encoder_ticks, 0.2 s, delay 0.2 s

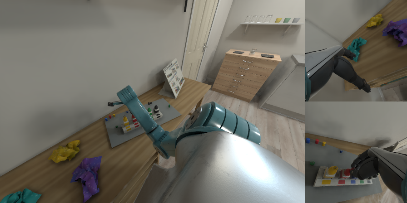R joints 26 14 10 117 -18 -111 37, 459 -421 922, 0 0 -100, 50 -86 0, 6, tips 15 36 124, 23 57 125, 6 57 125. L joints 12 9 -17 144 0 -114 19, 374 179 914, -6 0 -100, -100 0 6, 96, tips 15 12 123, 21 -106 124, 4 -106 125. Torso joints 302. Base. Head -60 38. Camera 113 -75 1370, 39 -68 -61, -87 -50 0
2341,2205,2167,3382,1843,785,2467,6,15,36,124,23,57,125,6,57,125,2186,2152,1857,3684,2044,754,2263,96,15,12,123,21,-106,124,4,-106,125,302,0,0,2048,1365,2479

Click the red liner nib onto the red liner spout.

2329,2202,2171,3376,1845,804,2472,0,15,44,122,23,54,124,6,52,124,2186,2153,1857,3684,2044,754,2262,96,15,12,123,21,-106,124,4,-106,125,302,0,0,2048,1365,2480
